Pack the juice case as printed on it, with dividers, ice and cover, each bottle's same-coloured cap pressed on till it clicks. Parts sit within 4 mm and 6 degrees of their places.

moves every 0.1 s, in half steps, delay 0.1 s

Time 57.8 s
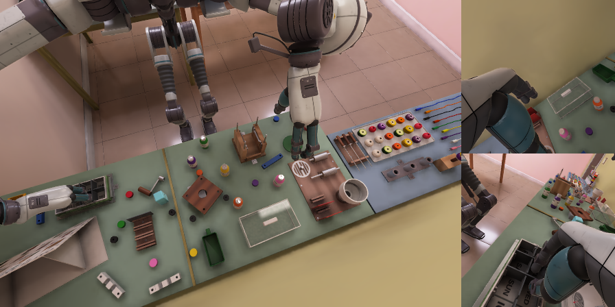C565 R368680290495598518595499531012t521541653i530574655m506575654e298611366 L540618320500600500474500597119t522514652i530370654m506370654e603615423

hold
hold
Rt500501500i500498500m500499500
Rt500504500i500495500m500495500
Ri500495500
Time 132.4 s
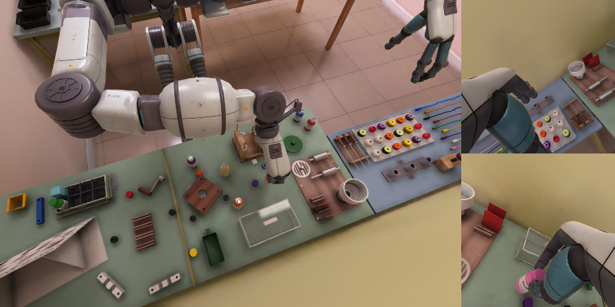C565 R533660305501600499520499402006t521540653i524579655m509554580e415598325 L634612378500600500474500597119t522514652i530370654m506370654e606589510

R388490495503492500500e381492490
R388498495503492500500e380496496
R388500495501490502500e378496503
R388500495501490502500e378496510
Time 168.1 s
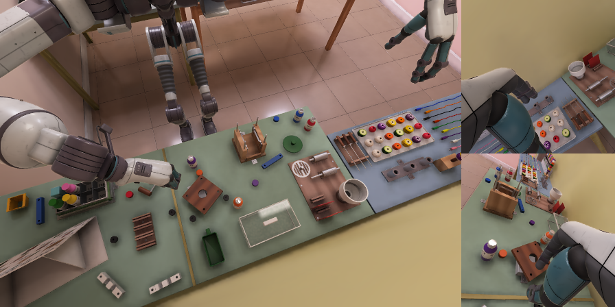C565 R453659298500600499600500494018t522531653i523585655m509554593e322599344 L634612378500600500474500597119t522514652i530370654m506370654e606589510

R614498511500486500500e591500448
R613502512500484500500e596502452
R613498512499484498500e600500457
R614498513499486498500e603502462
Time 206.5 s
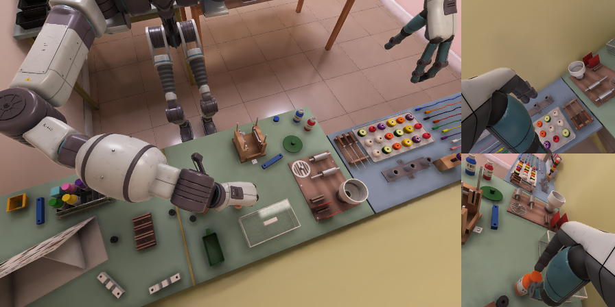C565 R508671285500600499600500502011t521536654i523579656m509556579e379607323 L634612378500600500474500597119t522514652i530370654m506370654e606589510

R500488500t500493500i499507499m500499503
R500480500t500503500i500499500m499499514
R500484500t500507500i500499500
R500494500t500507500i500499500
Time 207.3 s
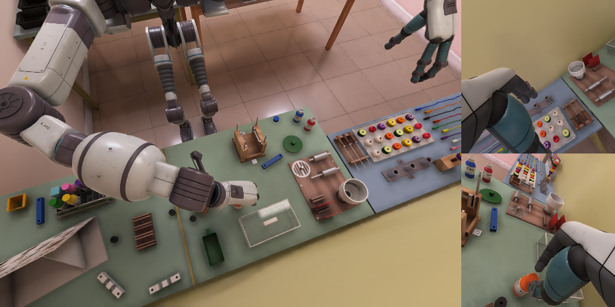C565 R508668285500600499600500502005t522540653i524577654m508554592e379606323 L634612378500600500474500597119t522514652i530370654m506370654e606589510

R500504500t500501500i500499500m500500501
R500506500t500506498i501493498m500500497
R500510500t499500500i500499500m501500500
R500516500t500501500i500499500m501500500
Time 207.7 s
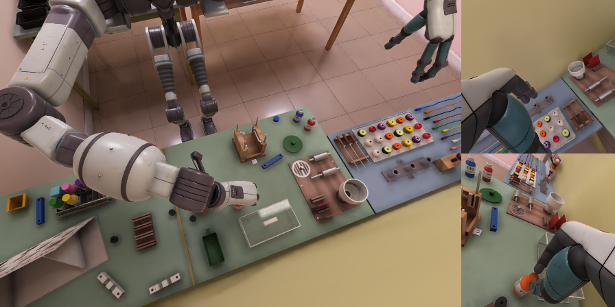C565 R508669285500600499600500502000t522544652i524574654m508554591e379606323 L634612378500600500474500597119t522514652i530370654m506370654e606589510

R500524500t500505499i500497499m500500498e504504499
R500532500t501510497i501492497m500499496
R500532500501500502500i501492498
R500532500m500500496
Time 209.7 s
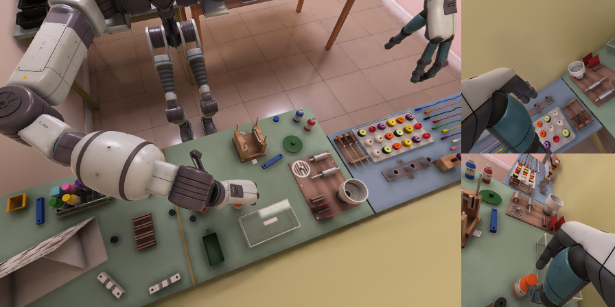C565 R508667285500600499600500502018t522531653i523586655m508554592e378605323 L634612378500600500474500597119t522514652i530370654m506370654e606589510

R499520498
R502534499t500502500i500498500e503512500
R502530499t500506500i501494500
R502514499
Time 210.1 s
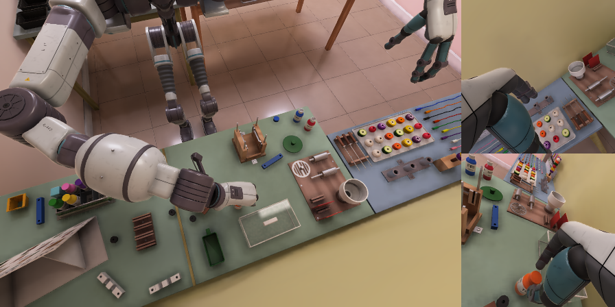C565 R508672285500600499600500502017t522532653i523585655m508554593e378607323 L634612378500600500474500597119t522514652i530370654m506370654e606589510

Rt500505500i501494500
Rt499504500i500495500
Rt500499500i500497500
Rt500504499i500496499m500500499
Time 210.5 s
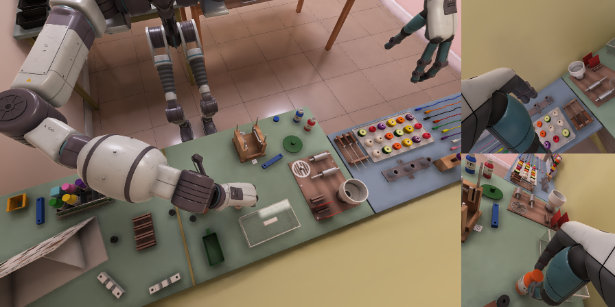C565 R508673285500600499600500502009t521537654i523579655m508554593e379608323 L634612378500600500474500597119t522514652i530370654m506370654e606589510

Rt501509497i501492497m500500496
R498494501t501513496i501489496
R496470501t501512497m501500496
R487440499500502500500i502489497m501500496
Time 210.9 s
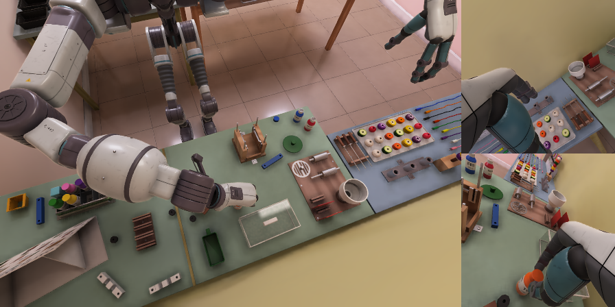C565 R508672285500600499600500502007t522538653i523578654m508554589e379608323 L634612378500600500474500597119t522514652i530370654m506370654e606589510

R461422501500506500500m500500496e456454505
R432424505501510502500m500500496e433450510
R409440505500514500500e409460517
R395462505500516500500m500500496e394474525
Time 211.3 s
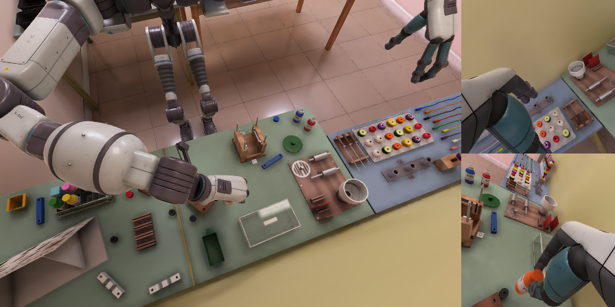C565 R498657285500600499600500496007t522538653i524578655m509554585e370599324 L634612378500600500474500597119t522514652i530370654m506370654e606588510

R388482505501516502500e392484532
R386490504503516500500m500500496e396488537
R386496507503516500500e393494544
R386500507501516502500m500501498e400500546
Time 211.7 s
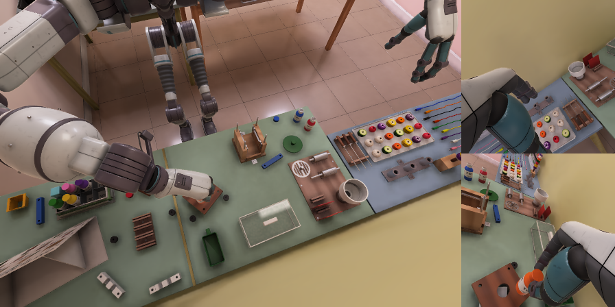C565 R474653286500600499599500484007t522538653i524578655m509554580e347595331 L634612378500600500474500597119t522514652i530370654m506370654e606588510

R385500505501516502500e403500551
R385500505501516502500e407496556
R386500507500516500500e410498561
R388500505500518500500e413500564 Le500502500
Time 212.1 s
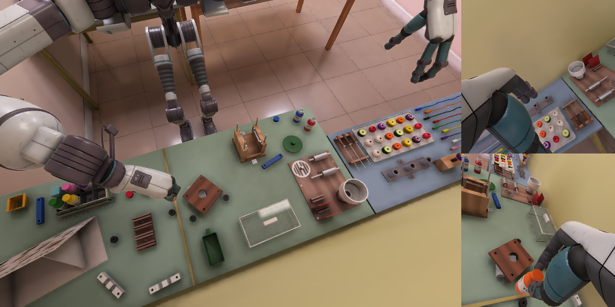C565 R450653288500600499596500472008t522538653i524578655m509555579e326595342 L634612378500600500474500597119t522514652i530370654m506370654e606588510

R388502505501518502500e415506567
R388500505501516502500e422504569
R386496504501516502500e427502573
R386498507501516502500e431504575 Le500498500
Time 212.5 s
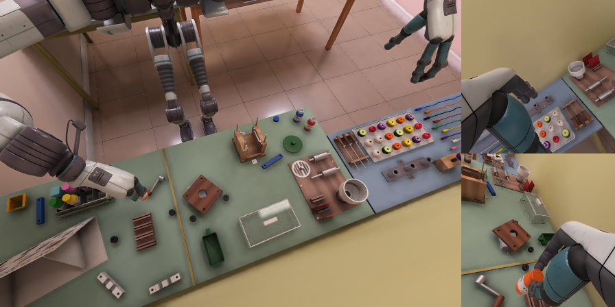C565 R425653289500600498592500460008t522538653i524578655m509555579e307596356 L634612377500600500474500597119t522514652i530370654m506370654e606589510

R386502507501516502500e433508578
R388500505501518502500e439508579 Le500506497
R386500504500518500500e445504580
R387508508501516502500
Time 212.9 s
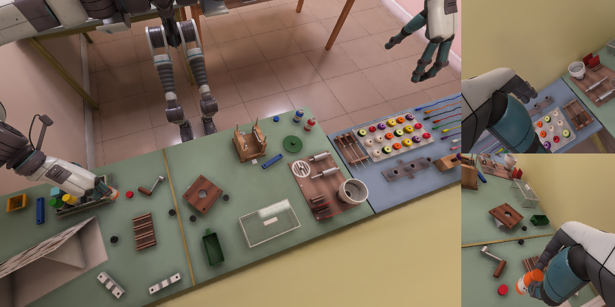C565 R401653291499600499586500449008t522538653i524578655m509555579e293597373 L634612378500600500474500597119t522514652i530370654m506370654e606588510

R388510505500516500500
R395524505500516500500
R421536503501512502500
R450542502501508502500
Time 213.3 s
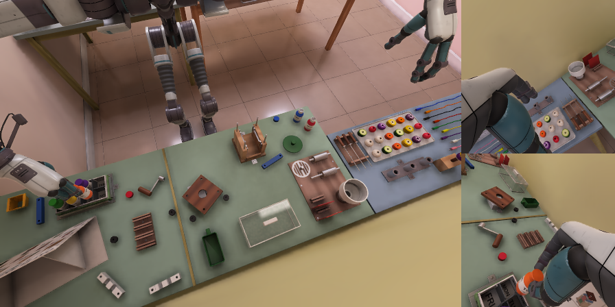C565 R377657292500600499579499439008t522538653i524578655m509555579e283599390 L634612378500600500474500597119t522514652i530370654m506370654e606588510

R477530499
R493510500
hold
hold
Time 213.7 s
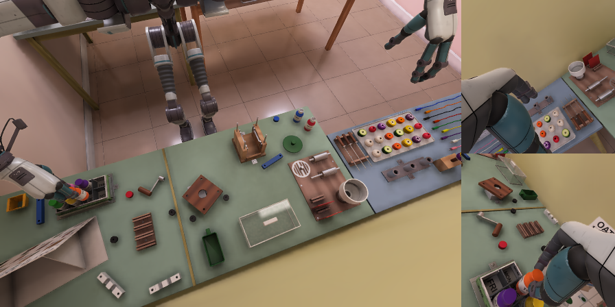C565 R373662292499600499578500437008t522538653i524578655m509555579e281600395 L634612378500600500474500597119t522514652i530370654m506370654e606588510

hold
hold
hold
R500516500
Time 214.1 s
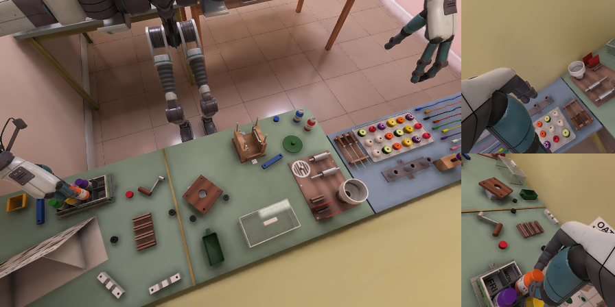C565 R373662292499600499578500437008t522538653i524578655m509555579e281600395 L634612378500600500474500597119t522514652i530370654m506370654e606588510

R498532501
R498542501
R499538498
R500530500
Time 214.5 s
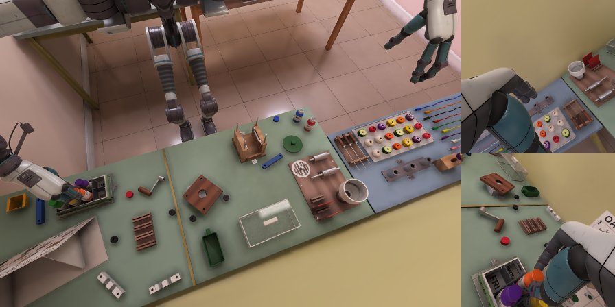C565 R373668292499600499578500437008t522538653i524578655m509555579e281601394 L634612378500600500474500597119t522514652i530370654m506370654e606588510

R500518500
hold
hold
hold
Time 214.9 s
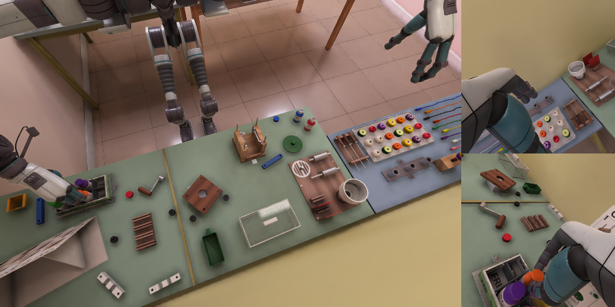C565 R373672292499600499578500437008t522538653i524578655m509555579e281602394 L634612378500600500474500597119t522514652i530370654m506370654e606588510

hold
Rt501507498i500493498
R500498500501500502500t500501500i500499500
Rt500499500i500501500
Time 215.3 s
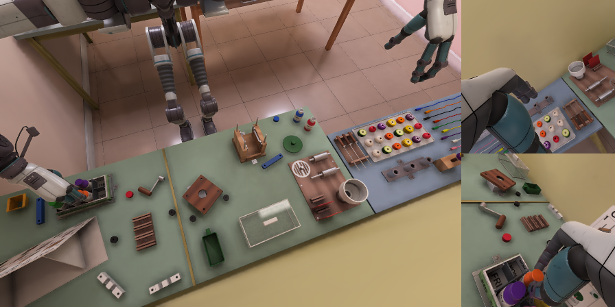C565 R373672292499600499578501437008t522538653i523578654m509555579e281602394 L634612378500600500474500597119t522514652i530370654m506370654e606588510

hold
Rt500499500i500501500
Rt500499500
Rt500497500i500503500
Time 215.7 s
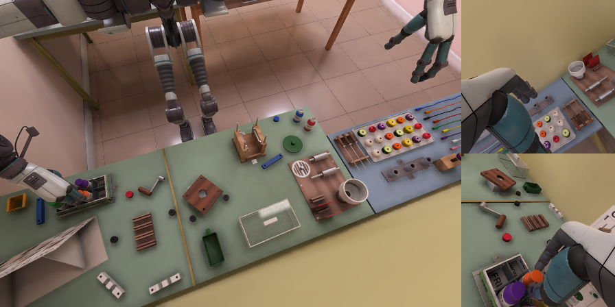C565 R373672292498600500578501437011t521536653i523580655m509555579e281601394 L634612378500600500474500597119t522514652i530370654m506370654e606588510

hold
Ri500502500
hold
R500496500m500499503
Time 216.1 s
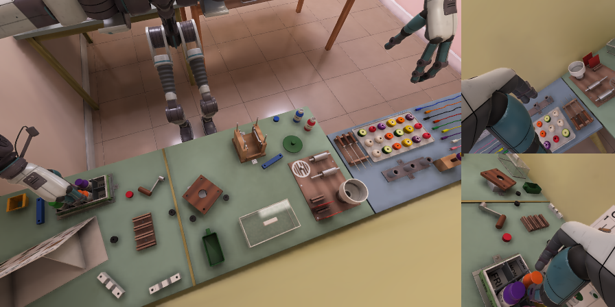C565 R373672292498600500578501437015t521533653i523582655m509555579e281601394 L634612378500600500474500597119t522514652i530370654m506370654e606588510

R501470502m500500507
R505438504t500499500i499502500m500498509
R524416512500498500500t500498500i499503500m500499509
R545412521500494500500m500500506
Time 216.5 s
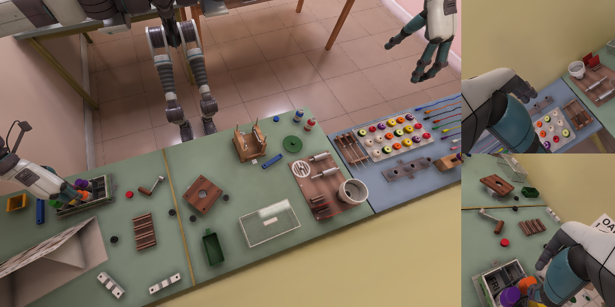C565 R373663293498600500578501437015t521533653i523584655m509554587e281601394 L634612378500600500474500597119t522514652i530370654m506370654e606588510

R571426532500490500500t500498500m500500503e509486476
R588448539500490500500m500501502e514484465
R599470547502490499500m500501502e521486457
R603486549503488500500
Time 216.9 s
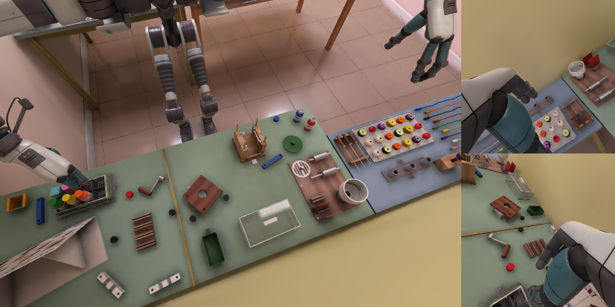C565 R390649300498600499582501442018t521531653i523586655m509554592e283598390 L634612378500600500474500597119t522514652i530370654m506370654e606588510

R603494549502486499500
R603498549500488500500
R604500550500488500500
R605500549500488497500e541486438
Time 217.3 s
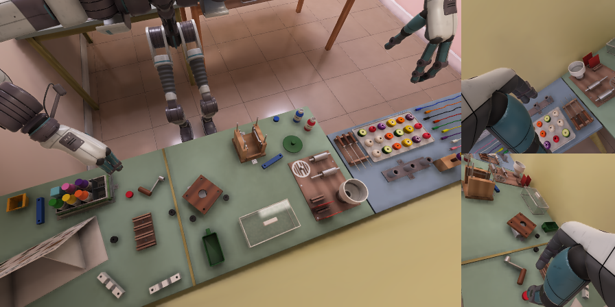C565 R412647311498600499587502450019t521531653i523586655m509555593e289596379 L634612378500600500474500597119t522514652i530370654m506370654e606589510

R604500548500488497500
R603500549500488500500
R604500550502488499500
R603500549500488497500e566486432
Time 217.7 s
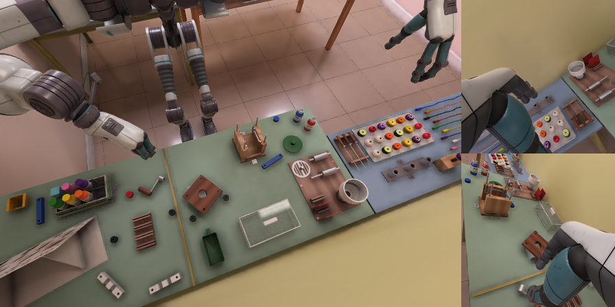C565 R434648321498600499591501458019t521531653i523586655m509555593e300594364 L634612378500600500474500597119t522514652i530370654m506370654e606590509

R603500549499486498500
R604500550500486500500
R604504550502488499500e588492431
R603500549500488497500e593486437
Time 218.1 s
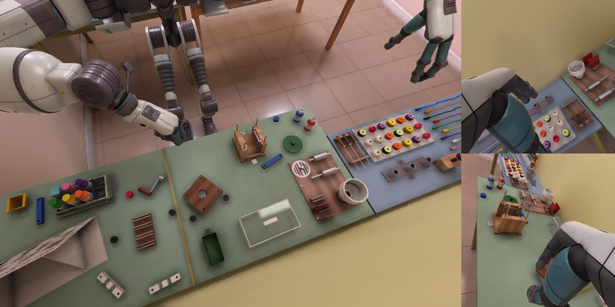C565 R457647332498600499594501467019t521531653i523586655m509555593e316592349 L634612378500600500474500597119t522514652i530370654m506370654e606588510

R603500549499488498500
R603498549499488498500
R604500550500488497500e608496448
R604500550500488497500e613490455
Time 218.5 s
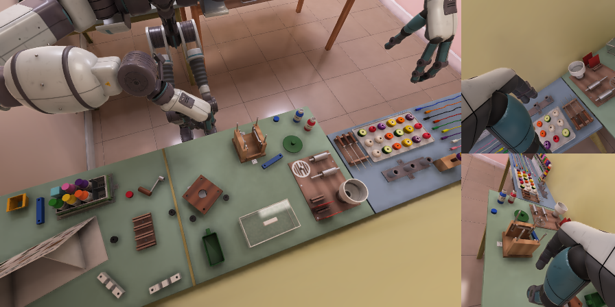C565 R479647342499600499597501475019t521531653i523586655m509555593e338589335 L634612378500600500474500597119t522514652i530370654m506370654e606588510

R603500549500488500500e614494459
R603498549500488500500e614494466
R604498550500488497500e614496473 Le500498500
R604500550500488497500e616496479
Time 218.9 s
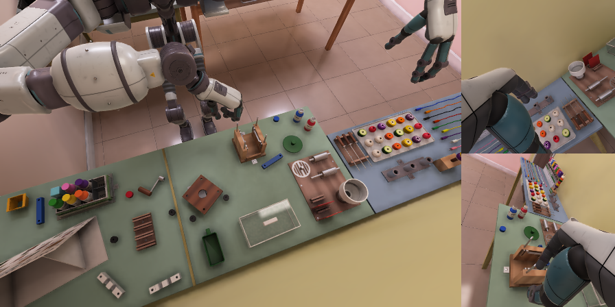C565 R502647353499600499599501484019t521531653i523586655m509555593e363587326 L634612378500600500474500597119t522514652i530370654m506370654e606588510

R601502550499488498500e615502485
R603498549499488498500e618500493
R603504549500488497500e615506498
R603508549500488497500e611508503
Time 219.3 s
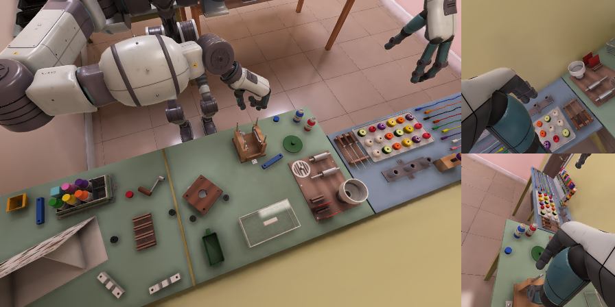C565 R524647364499600499600501493019t521531653i523586655m509555593e388587323 L634612378500600500474500597119t522514652i530370654m506370654e606589510

R597524548500488497500e608516508
R592542544499488498500e603528512
R579568537499490498500e585544512
R566586529500494497500e571556512
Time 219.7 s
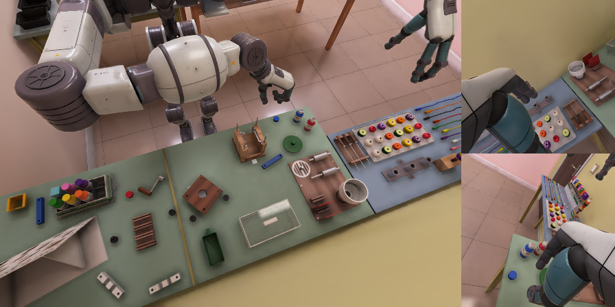C565 R545654374499600499600501502019t521531653i523586655m509555593e412590325 L634612378500600500474500597119t522514652i530370654m506370654e606589510

R544602520500496497500e550566511
R527606513e530570508
R514596505499498498500e514562505
R504578502e505552504
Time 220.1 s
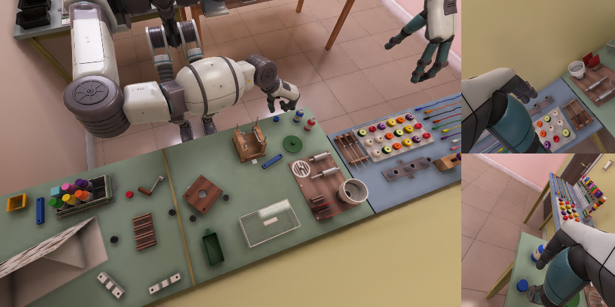C565 R554675378500600499600501505019t521531653i523586655m509555593e425602327 L634612378500600500474500597119t522514652i530370654m506370654e606589510

R499544498e498530501
hold
hold
hold
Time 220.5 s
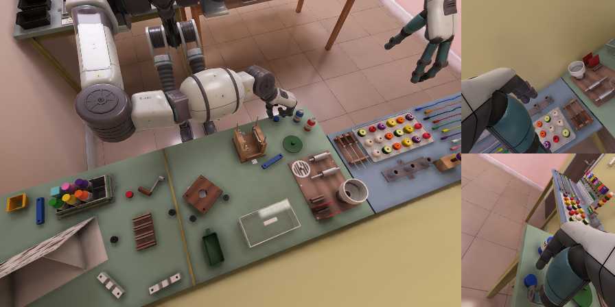C565 R554683378500600499600500505019t521531653i523586655m509555593e426609328 L634612378500600500474500597119t522514652i530370654m506370654e606589510

R500520500
R500536500
R500530500
R500512500t500501500i500498500
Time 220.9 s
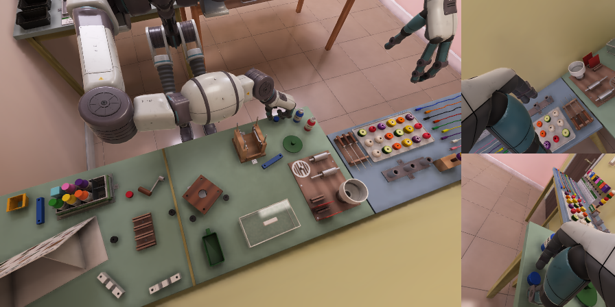C565 R554687378500600499600500505019t521531653i523586655m509555593e426612328 L634612378500600500474500597119t522514652i530370654m506370654e606589510

R500504500t500505500i500495500
R500506500
Ri501494500
R497506500t500504500i501493500
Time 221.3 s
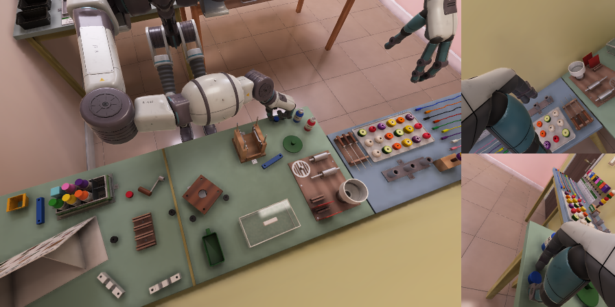C565 R554688378501600499600499505013t521535653i523583655m509555593e426613328 L634612378500600500474500597119t522514652i530370654m506370654e606589510

Ri501493500
Rt500504500i501493499
Rt501500500i500496499
R497502500t501503499i501493498m500500499
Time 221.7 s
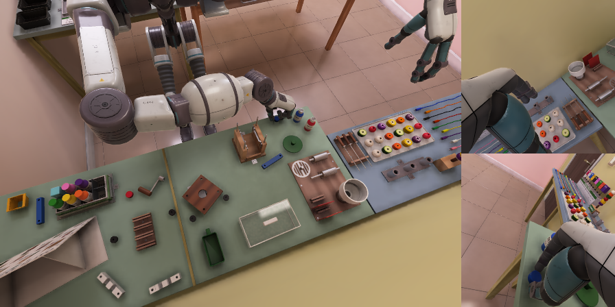C565 R554688378501600499600499505009t521537653i523579656m509555593e426613328 L634612378500600500474500597119t522514652i530370654m506370654e606589510

R500480500t501507498i502491498m500499496e504476499
R503448500i501492498
R510416500500496500500m500500496
R517404500500494500500m500500496e510438500
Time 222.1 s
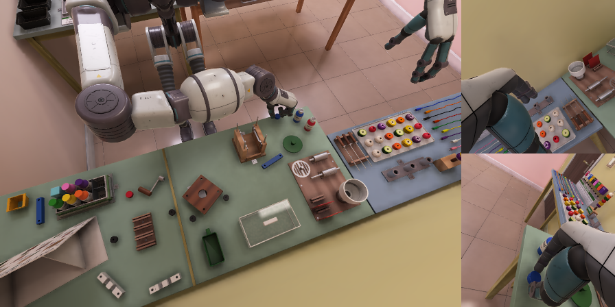C565 R555681378500600499600500505008t522537653i524577655m509554589e426609328 L634612378500600500474500597119t522514652i530370654m506370654e606589510

R537412500501488502500m500500496
R559430499501482502500m500500496
R580464498500476500500e565528524
R588494498500474500500m500500496e571556530
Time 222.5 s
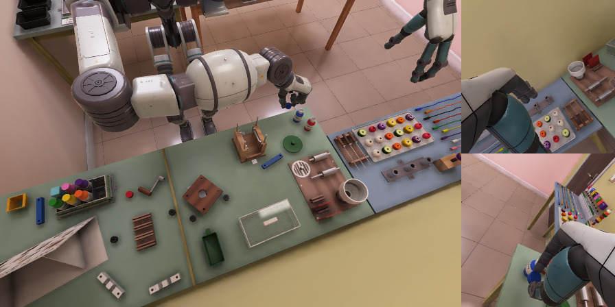C565 R564663377500600499599500516008t522537653i523577655m509554584e432598329 L634612378500600500474500597119t522514652i530370654m506370654e606589510

R568522498500480500500
R543532498499488498500m500500496
R519524499499494498500
R504508499
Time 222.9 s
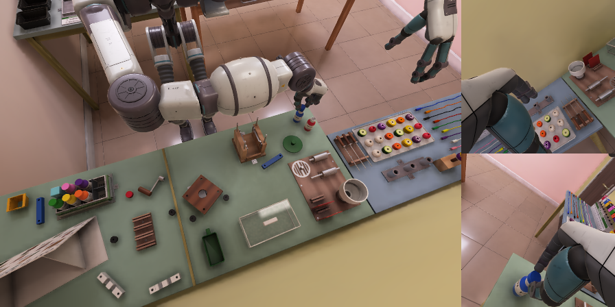C565 R577668377499600499596501529008t522537653i523577655m509554580e444608335 L634612378500600500474500597119t522514652i530370654m506370654e606589510

Rm500502499
hold
hold
R500504497
R500506497
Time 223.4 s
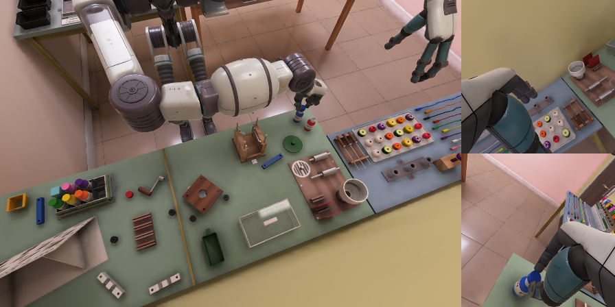C565 R577668377500600499596501529009t522537653i523577655m509556579e444609335 L634612378500600500474500597119t522514652i530370654m506370654e606589510

R500508497
R500510500
R500512500
R500510500
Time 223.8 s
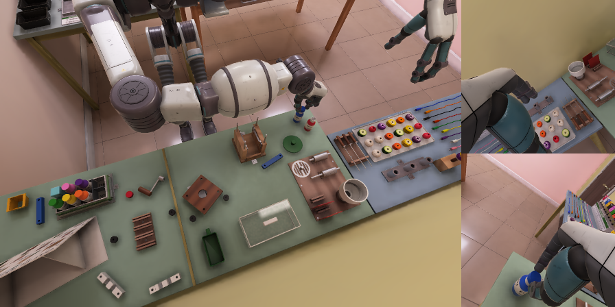C565 R577669377500600499596501529009t522537653i523577655m509556579e444610335 L634612378500600500474500597119t522514652i530370654m506370654e606589510

hold
hold
hold
R501504502i501494499
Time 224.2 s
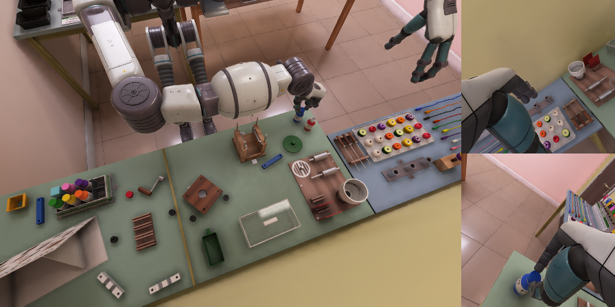C565 R577671377500600499596501529009t522537653i523577655m509556579e444611335 L634612378500600500474500597119t522514652i530370654m506370654e606589510

R501508502t500504499i500496499
Rt500501500i500499500
Rt500499500i500500499
hold
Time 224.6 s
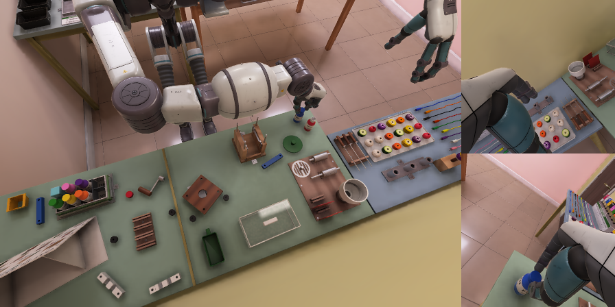C565 R577671377500600499596501529010t521537653i523578655m509556579e445611335 L634612378500600500474500597119t522514652i530370654m506370654e606589510

Rt500499500i500501500
Rt500499500
R500498500t501497500i500503500
R500488500t500494500i499506500m500498503
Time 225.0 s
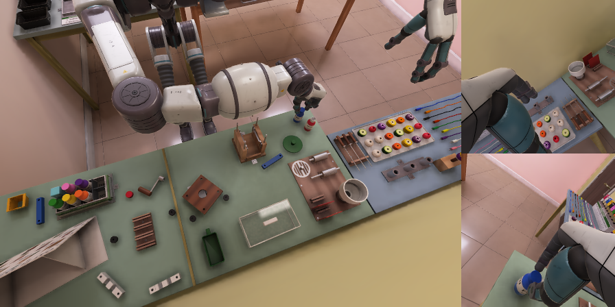C565 R577672377500600499596501529012t521535653i523580655m509556579e445611335 L634612378500600500474500597119t522514652i530370654m506370654e606589510

R500480500t500502500i500497500m499498514
R500484500t500506500
R500492500t500506500
Rt500505500i501496500m500501503
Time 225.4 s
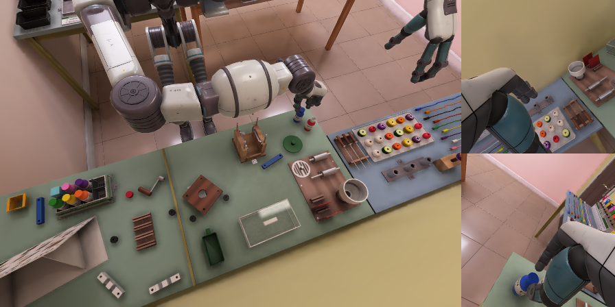C565 R577669377500600499596501529011t521535653i523579655m508554590e445610335 L634612378500600500474500597119t522514652i530370654m506370654e606589510

R500500500t500501500
R501502502t500505499i501493499m500500499
Rt500501500i500499500m500500501
R500504500t500501500i500499500m500500501
